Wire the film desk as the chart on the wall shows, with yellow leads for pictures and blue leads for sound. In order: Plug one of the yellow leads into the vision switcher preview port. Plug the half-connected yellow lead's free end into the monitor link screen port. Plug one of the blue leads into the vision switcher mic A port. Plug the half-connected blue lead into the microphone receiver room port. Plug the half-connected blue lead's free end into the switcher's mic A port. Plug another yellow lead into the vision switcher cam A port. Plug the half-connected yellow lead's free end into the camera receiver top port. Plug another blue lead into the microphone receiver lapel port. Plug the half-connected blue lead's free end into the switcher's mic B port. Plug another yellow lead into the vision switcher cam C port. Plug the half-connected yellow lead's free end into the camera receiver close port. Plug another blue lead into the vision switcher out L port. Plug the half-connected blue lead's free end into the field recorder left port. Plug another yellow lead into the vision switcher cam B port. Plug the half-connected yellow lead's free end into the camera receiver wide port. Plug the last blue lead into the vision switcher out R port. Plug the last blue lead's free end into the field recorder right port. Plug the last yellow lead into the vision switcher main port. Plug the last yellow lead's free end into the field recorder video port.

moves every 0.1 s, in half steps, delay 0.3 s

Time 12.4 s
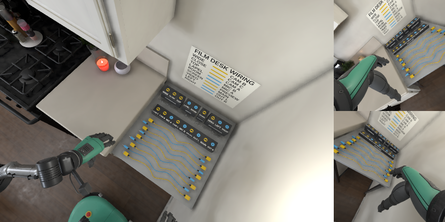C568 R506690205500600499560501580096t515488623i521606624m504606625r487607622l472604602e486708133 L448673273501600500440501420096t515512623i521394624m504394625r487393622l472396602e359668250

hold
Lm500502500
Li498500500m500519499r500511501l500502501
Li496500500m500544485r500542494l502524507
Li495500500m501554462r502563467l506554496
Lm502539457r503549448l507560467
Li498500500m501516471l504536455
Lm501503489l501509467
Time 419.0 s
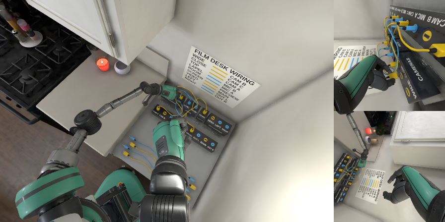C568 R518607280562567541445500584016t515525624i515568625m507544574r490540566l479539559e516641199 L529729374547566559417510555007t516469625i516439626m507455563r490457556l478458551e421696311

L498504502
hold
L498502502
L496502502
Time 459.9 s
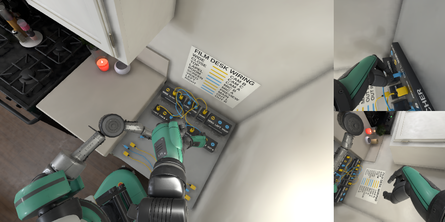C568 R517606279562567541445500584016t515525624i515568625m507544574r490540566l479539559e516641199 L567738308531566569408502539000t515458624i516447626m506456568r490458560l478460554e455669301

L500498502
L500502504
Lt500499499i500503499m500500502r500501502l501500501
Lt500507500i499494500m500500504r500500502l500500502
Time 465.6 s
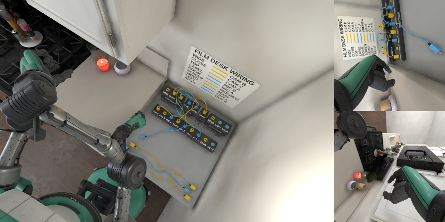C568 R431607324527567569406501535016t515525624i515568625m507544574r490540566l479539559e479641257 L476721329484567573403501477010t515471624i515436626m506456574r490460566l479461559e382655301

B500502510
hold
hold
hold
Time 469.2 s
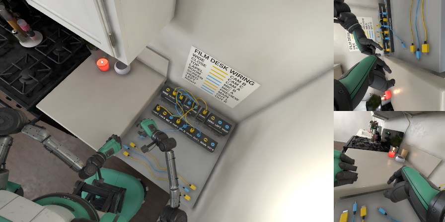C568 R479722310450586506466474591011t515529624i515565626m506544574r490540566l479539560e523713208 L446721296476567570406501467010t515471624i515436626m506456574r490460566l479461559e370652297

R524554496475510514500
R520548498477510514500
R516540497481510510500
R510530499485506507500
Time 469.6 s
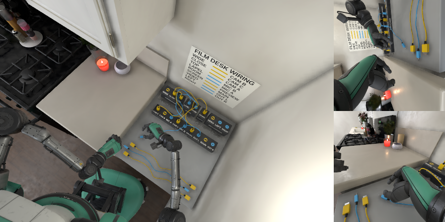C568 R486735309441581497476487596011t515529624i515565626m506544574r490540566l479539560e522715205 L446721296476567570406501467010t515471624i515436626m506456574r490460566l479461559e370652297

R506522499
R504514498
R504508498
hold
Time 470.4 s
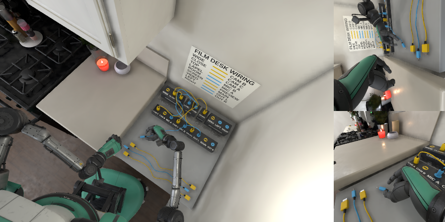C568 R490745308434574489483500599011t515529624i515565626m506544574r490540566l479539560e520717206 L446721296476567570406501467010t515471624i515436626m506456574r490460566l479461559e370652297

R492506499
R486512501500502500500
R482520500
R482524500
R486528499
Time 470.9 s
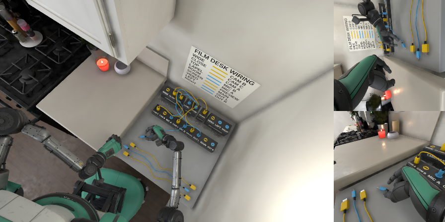C568 R489746308434574489483500599011t515529624i515565626m506544574r490540566l479539560e520717206 L446721296476567570406501467010t515471624i515436626m506456574r490460566l479461559e370652297

R490526499
R494520499
R496512500
hold
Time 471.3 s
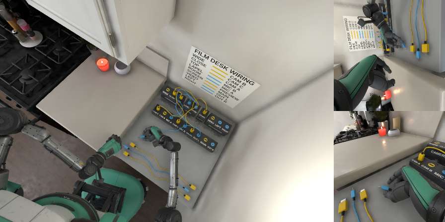C568 R485751308434574489484500599011t515529624i515565626m506544574r490540566l479539560e518719206 L446721296476567570406501467010t515471624i515436626m506456574r490460566l479461559e370652297

hold
Rt499502500i500496500
Rt498504500i500494500
Rt499505500
R500506498t499505500i501493500
Rt499505500i501493500
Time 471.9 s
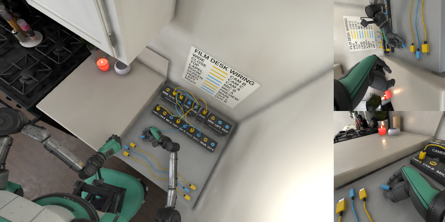C568 R485753308434574490484500599010t516529624i515564626m506544574r490540566l479539560e518720206 L446721296476567570406501467010t515471624i515436626m506456574r490460566l479461559e370652297

Rt499505500i501493500
Rt499506498i501491497l500500499
Rt500518493i503480491m500500497r500500497l500500498
Rt502529486i506470484l501500497
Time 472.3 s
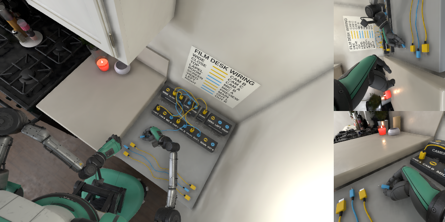C568 R485753308434574490484499599003t517533625i516559626m506544574r490540566l479539560e518720206 L446721296476567570406501467010t515471624i515436626m506456574r490460566l479461559e370652297

Rt502533484i506469483m500500497r500500497
R498504498m500500497r500500497l501501497
R498498498t502531485m500500497r500500497
R498490498t502530486i506469483m500500497r500500497l500500498
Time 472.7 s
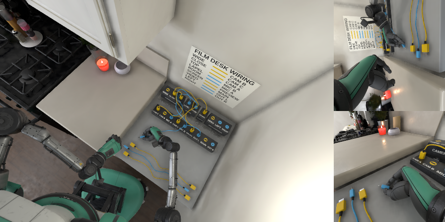C568 R485753308434574490484499599000t517535624i516555626m506544572r490540564l479539558e518720206 L446721296476567570406501467010t515471624i515436626m506456574r490460566l479461559e370652297

R500480500t502527488i505471485m500500497r500500497l500500498
R500474500t501520493i504479491m500500497l500500498
R500476500t500514495i503485494m500500497r500501497l500501498
R500480500i503485494m500500497l500501498
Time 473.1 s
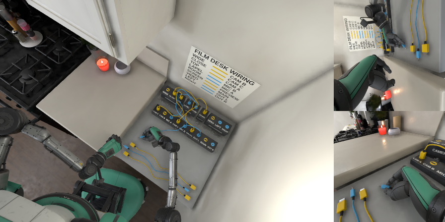C568 R485753308434574489484500599000t517536624i516556626m506544569r490540561l479540555e518720205 L446721296476567570406501467010t515471624i515436626m506456574r490460566l479461559e370652297

Rm500500497
Rm500501498r500501499l500501499
hold
hold
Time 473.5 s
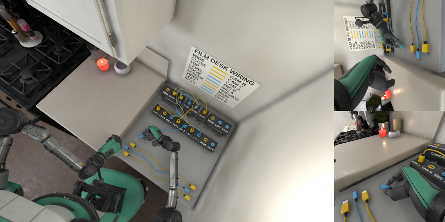C568 R485748308434574489484500599000t516535624i517556626m507544565r490541557l478541552e519718205 L446721296476567570406501467010t515471624i515436626m506456574r490460566l479461559e370652297

R506484501501500492500r499502499
R516466501503498484500
R532448505506498476500
R547438508508498473500
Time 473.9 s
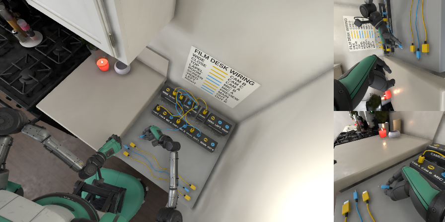C568 R485748308434574489484500599001t516535624i517556626m507545563r490541556l478542551e519718205 L446721296476567570406501467010t515471624i515436626m506456574r490460566l479461559e370652297

R565434512509498469500
R577436515509498467500
R585440517509500467500t502514495
R589448518511500469500
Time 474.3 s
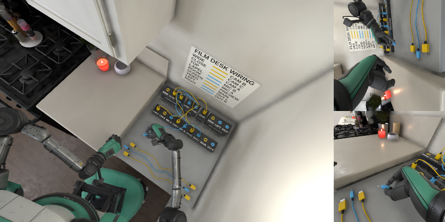C568 R492738309446584492483498599001t516535624i517556626m507545563r490543556l478542551e524713206 L446721296476567570406501467010t515471624i515436626m506456574r490460566l479461559e370652297

R593456518511498469500
R593460516509498467500
R595466518509500467500
R597470518509500467500t502518493i502482492
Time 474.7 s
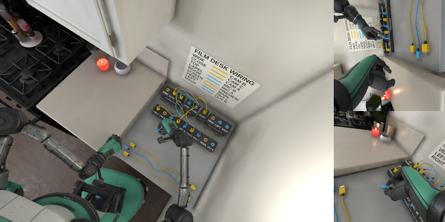C568 R510726313468595498482496598001t516535624i517556626m507545563r490543556l478542551e529705210 L446721296476567570406501467010t515471624i515436626m506456574r490460566l479461559e370652297

R599474518509498467500t502517494i502483493
R599478518509498467500t503520493i504480492
R597484518511498467500t503523492i505477490
R599486520511500467500t503525490i505474488
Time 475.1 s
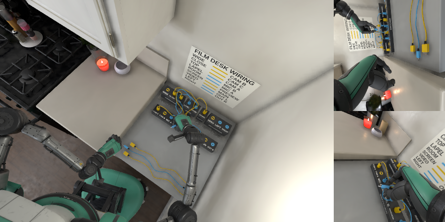C568 R531719317491599504479494598001t517535624i516556626m507545563r490543556l478542551e531699213 L446721296476567570406501467010t515471624i515436626m506456574r490460566l479461559e370652297

R601492519511500467500t502528488i506471485
R599496518511500467500t503530486i507468483
R599502518509498467500t502530486
R597506520509498467500
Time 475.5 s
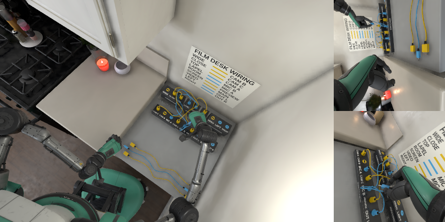C568 R553715321514598511476492597000t518536624i516556626m507545563r490543556l478542551e532695217 L446721296476567570406501467010t515471624i515436626m506456574r490460566l479461559e370652297

R589512520511500467500
R581518515511500465500
R569524514511500465500
R559528511511500467500
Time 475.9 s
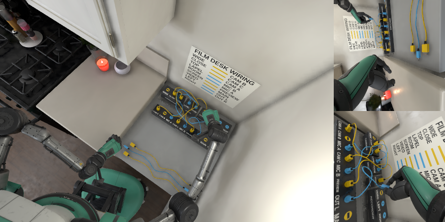C568 R575715326536592518473492596000t518536624i516556626m507545563r490543556l478542551e531692222 L446721296476567570406501467010t515471624i515436626m506456574r490460566l479461559e370652297

R545534510511498469500
R536536507509498471500
R526534506506500478500
R518530504505500486500t500523490i505475488
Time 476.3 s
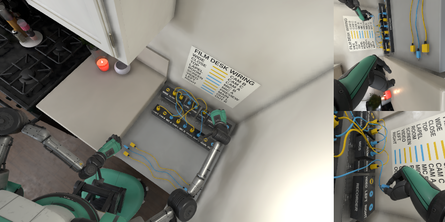C568 R591719329556579525470492595000t518536624i516556626m507545563r490543556l478542551e529693225 L446721296476567570406501467010t515471624i515436626m506456574r490460566l479461559e370652297

R508524501t499515495i503482493m500500499l500500499
R504516500t499513496i503484494
hold
Rt500514495
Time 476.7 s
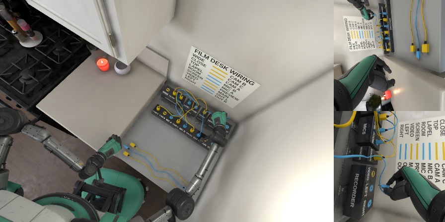C568 R598726330568568529468492594000t518536624i516556626m507545563r490543556l478542551e528696225 L446721296476567570406501467010t515471624i515436626m506456574r490460566l479461559e370652297

R498498500
hold
hold
hold
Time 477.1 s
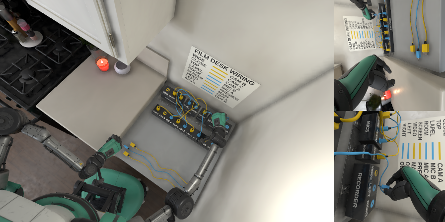C568 R598728331568567529468492594001t517535624i517556626m507545562r490543556l478542550e527696226 L446721296476567570406501467010t515471624i515436626m506456574r490460566l479461559e370652297

R500500500498512498500
R500502500496526498500
R498502498496532498500
R498502498496534496500
R498502498496532496500
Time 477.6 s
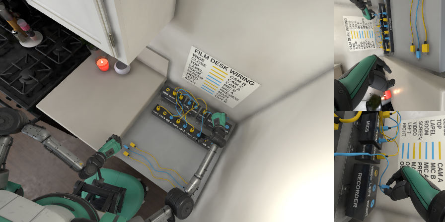C568 R598728330569567527471492595001t517535624i517556626m507545562r490543556l478542550e527697226 L446721296476567570406501467010t515471624i515436626m506456574r490460566l479461559e370652297

R498500500496530498500t501516494i502483493m500500501l501500501
R500498500498518498500t501515495i502484494
Rt501516494i503483493
Rt501515495i503484494
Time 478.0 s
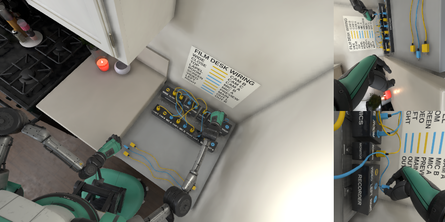C568 R599729329575566510491495599001t517535624i517556626m507545562r490543556l478542550e525698228 L446721296476567570406501467010t515471624i515436626m506456574r490460566l479461559e370652297

hold
hold
R500500500500502500500
hold
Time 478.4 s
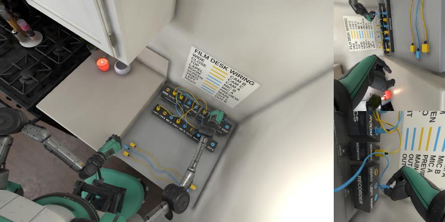C568 R599729329576565501502496600001t517535624i516556626m507545563r490543556l478542551e524698230 L446721296476567570406501467010t515471624i515436626m506456574r490460566l479461559e370652297

R500498500500500500500
hold
hold
R500504500
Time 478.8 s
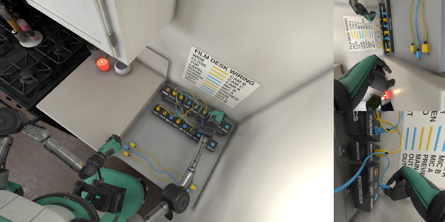C568 R599729329576565501502496600001t517535624i517556626m507545563r490543556l478542551e524698230 L446721296476567570406501467010t515471624i515436626m506456574r490460566l479461559e370652297

R500506500
R500508500
R500506500
R498504500
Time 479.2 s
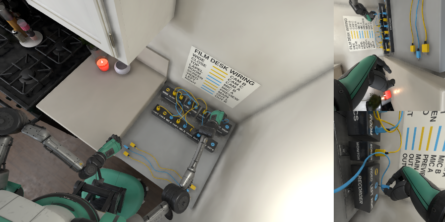C568 R599729329576565501502496600001t517535624i517556626m507545563r490543556l478542551e524698230 L446721296476567570406501467010t515471624i515436626m506456574r490460566l479461559e370652297

R498504500
R500506498
R500506498
hold
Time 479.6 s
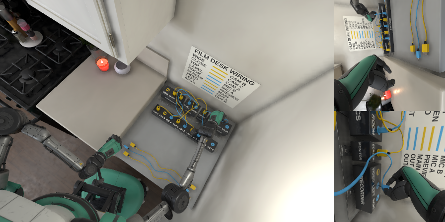C568 R599731329576565501502496600001t517535624i517556626m507545563r490543556l478542551e524699230 L446721296476567570406501467010t515471624i515436626m506456574r490460566l479461559e370652297

R500502498
hold
Rt501516495i502483493
Rt501519493i503479491
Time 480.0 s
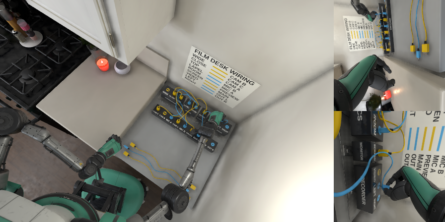C568 R599731329576565501502496600001t517535624i517556626m507545563r490543556l478542551e524699230 L446721296476567570406501467010t515471624i515436626m506456574r490460566l479461559e370652297

Rt501518493i503481492
Rt502521492i504478490
R502504498t502524490i505475488
R502508498t502521492i504478490
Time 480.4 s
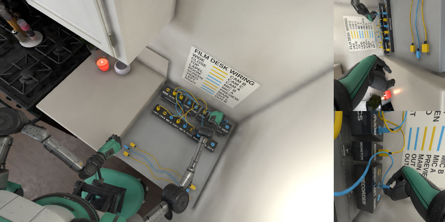C568 R599731329576565501502496600001t517535624i518556626m507545563r490543556l478542551e524699230 L446721296476567570406501467010t515471624i515436626m506456574r490460566l479461559e370652297

R502512496t502524490i505476488
R500514496t502526488i505473486
R502514496t502530487i506469484
Rt503530486i507467483
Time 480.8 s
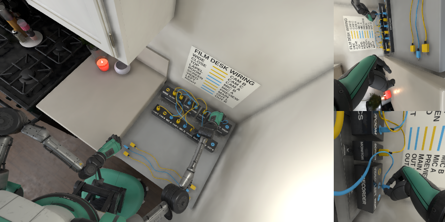C568 R599732329576565501502496600000t517535624i517556626m507545563r490543556l478542551e524699230 L446721296476567570406501467010t515471624i515436626m506456574r490460566l479461559e370652297

hold
Rt503530485
hold
hold
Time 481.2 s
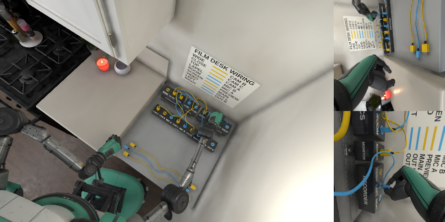C568 R599733329576565501502496600000t516536624i516557626m507545563r490543556l478542551e523700230 L446721296476567570406501467010t515471624i515436626m506456574r490460566l479461559e370652297

R500506498
R500502500t502530486
R498500500t501522491i505474488m500500502r500499502l500499501
R498498502t499506498i501492496m500499503r500499504l501499503
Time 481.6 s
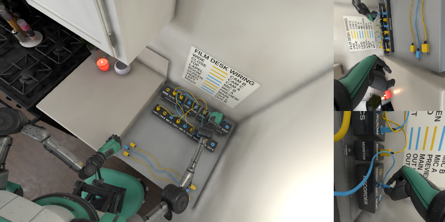C568 R599733329576565501502496600000t517537623i516557626m507545563r490543556l478542551e523700230 L446721296476567570406501467010t515471624i515436626m506456574r490460566l479461559e370652297

R500492502498500500500t499495501i500504499m500499509r501497507l501497506
R500486502496500502500t498494500i499506499m500499506r500498507l501498507
R500480502496500504500i499506500r500499505
R500480502496500504500t499497500i499503500m499500502
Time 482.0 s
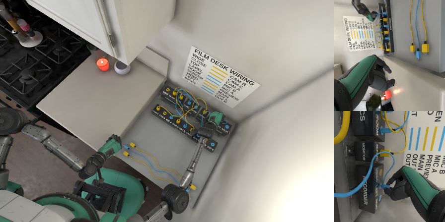C568 R598733329576565501502496600001t516536624i516558626m507544566r490542559l478541553e523700230 L446721296476567570406501467010t515471624i515436626m506456574r490460566l479461559e370652297

R502482500496498502500t500499500r500500502
R502486502496498502500m500500502r500500501
R502492500t500501500m500500502
hold
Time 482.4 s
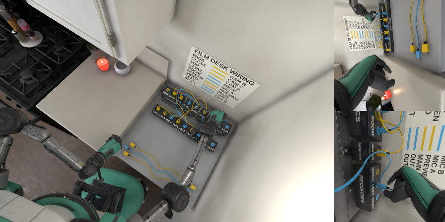C568 R598729329575566499502500600009t515530624i515563625m506544572r490540565l479539559e524698232 L446721296476567570406501467010t515471624i515436626m506456574r490460566l479461559e370652297

Ri500499500
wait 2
R502502498
R502504496t500502500i500498500
R502502496t500504500i500496500
Ri500496500
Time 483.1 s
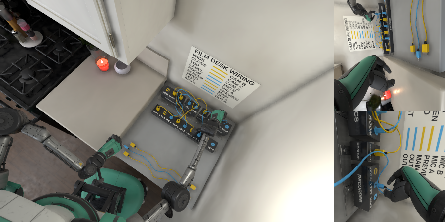C568 R599728329574567498501501600007t515531624i515563625m506544574r490540566l479539559e524696233 L446721296476567570406501467010t515471624i515436626m506456574r490460566l479461559e370652297

Rt500504500i501496500
Rt500503500i501496500
Rt500503500i500496500
Rt500504500i500496500
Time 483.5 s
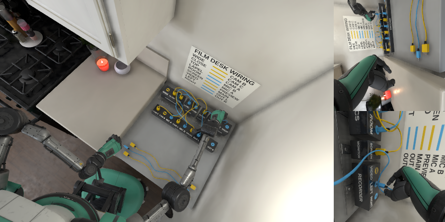C568 R599729329575567498501501600003t515534624i516559625m506544574r490540566l479539559e524696232 L446721296476567570406501467010t515471624i515436626m506456574r490460566l479461559e370652297

Rt500504500i499500500
Rt500503500
Rt501506498i501492498
Rt501510496i502486495m500500497r500500497l500500498
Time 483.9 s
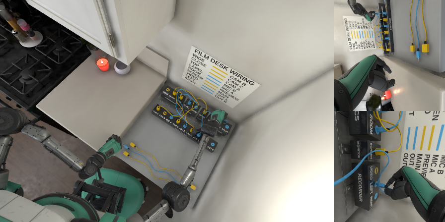C568 R599728329575567498501501600000t515537624i516556626m506544574r490540566l479539559e524696232 L446721296476567570406501467010t515471624i515436626m506456574r490460566l479461559e370652297

Rt502514495i503482494l501500497
Rm500500497r500500497
Rm500500497r500500497l501501497
R500502498t502515495m500500497r500500497
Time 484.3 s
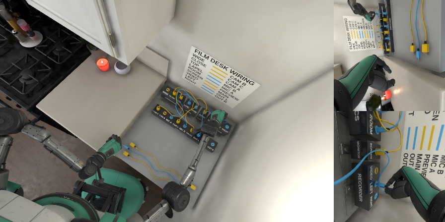C568 R599728329575567498501501600000t514538624i516556626m506544574r490540566l479539559e524696232 L446721296476567570406501467010t515471624i515436626m506456574r490460566l479461559e370652297

R500504498i503484494m500500497r500500497l500500498
R502508500m500500497r500500497l500500498
R502512498m500500497l500500498
R502516496m500500497r500501498l500501498
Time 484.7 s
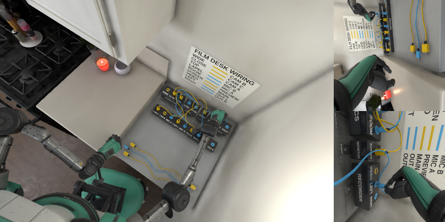C568 R599728329575567498501501600000t515538624i516554626m506544569r490540561l479540555e524696232 L446721296476567570406501467010t515471624i515436626m506456574r490460566l479461559e370652297

R502520494m500500497
R502524494
R504526494m500501498r499501499l500501499
R504528494
